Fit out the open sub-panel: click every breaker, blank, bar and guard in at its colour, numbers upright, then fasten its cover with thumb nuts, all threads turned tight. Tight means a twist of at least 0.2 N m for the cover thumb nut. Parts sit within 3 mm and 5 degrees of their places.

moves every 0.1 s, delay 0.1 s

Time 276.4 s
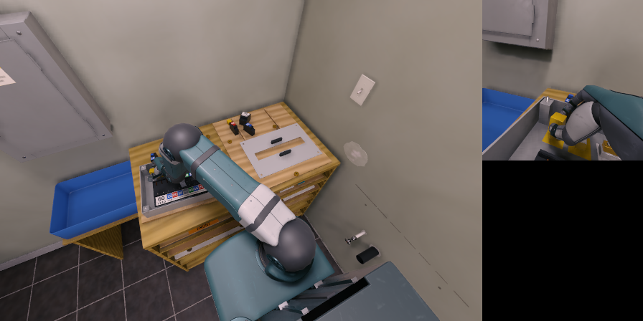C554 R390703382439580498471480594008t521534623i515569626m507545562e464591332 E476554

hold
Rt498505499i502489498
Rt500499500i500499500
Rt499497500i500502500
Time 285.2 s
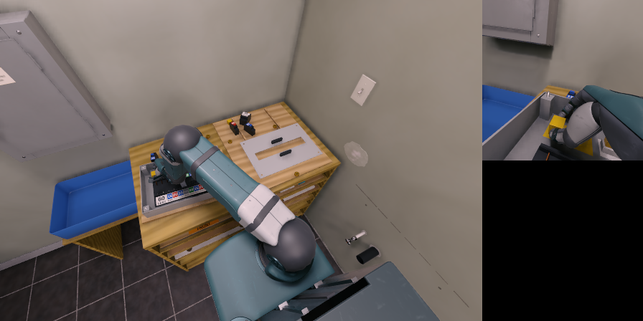C554 R391706382440580498471481594012t515527624i516564625m507544570e464592332 E476554

Rm500500497
hold
Rm500500497
R500498500
R500497500
Rm500500497
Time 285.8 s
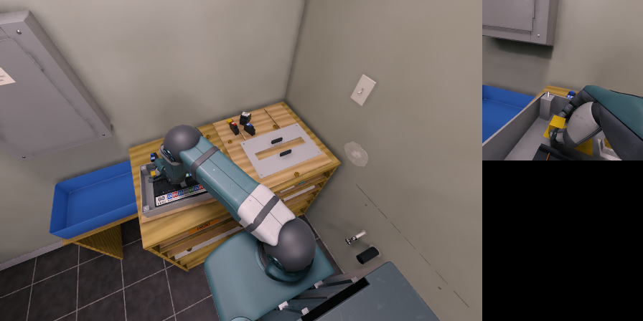C554 R391705382441580498471481594012t515527624i516564625m507544566e464592332 E476554

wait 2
Rt501505499i501495499m500501500
Rt500501500i500501500m500500502
Rt500498500i500502500
Rt500496500i500504500
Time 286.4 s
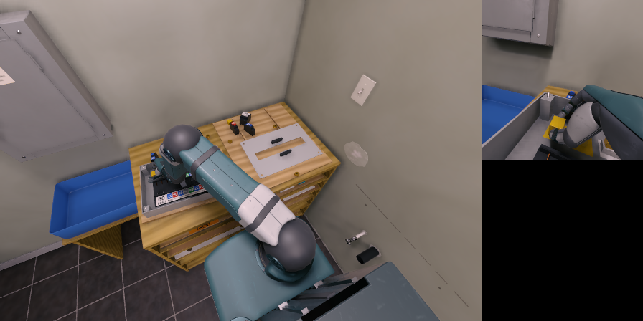C554 R391705382441580498471481594013t515526625i516565625m507544564e464592332 E476554

Rt501495500i500506500m500500503
Rm500499505
Rt501498500m500500506
Rm500500506
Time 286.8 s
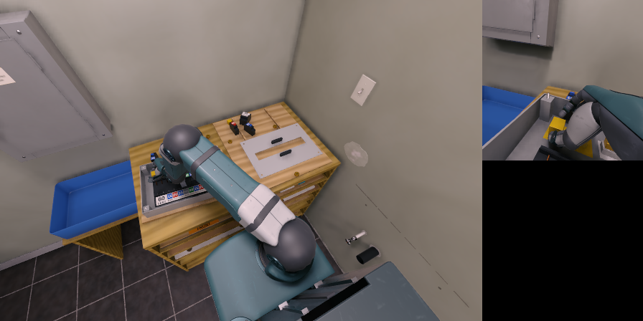C554 R391705382440580498471481594020t515522625i516570625m507544567e464592332 E476554

hold
Rm499500503
hold
hold
R500492500
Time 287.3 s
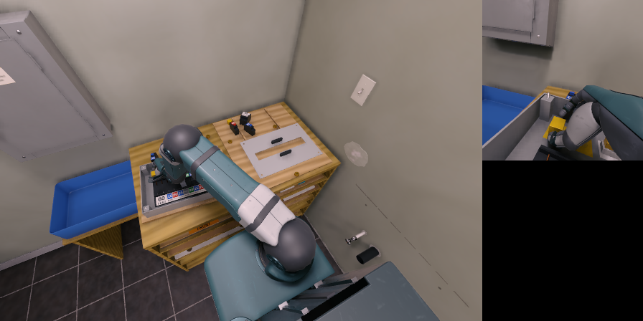C554 R391705382440580498471481594021t515521625i516571625m506544573e464592332 E476554

R501482501t500494500i499506500
R505467504501500499500t500490500i499511500
R511457509502500497500
R524459520503501493500i500506500
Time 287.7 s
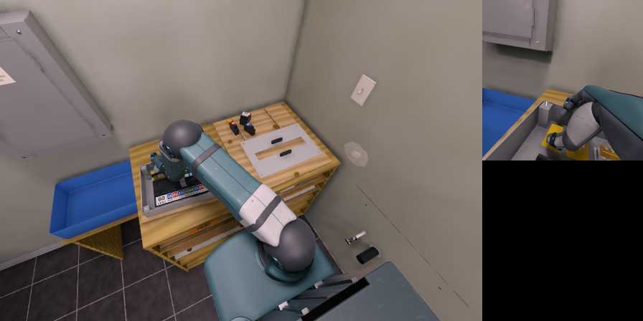C554 R392698383441581498471480594028t515517625i515576625m506543574e466585331 E476554

R538471531505501490500
R545485538506501488500
R548496541506501487500
R549501542505501486500
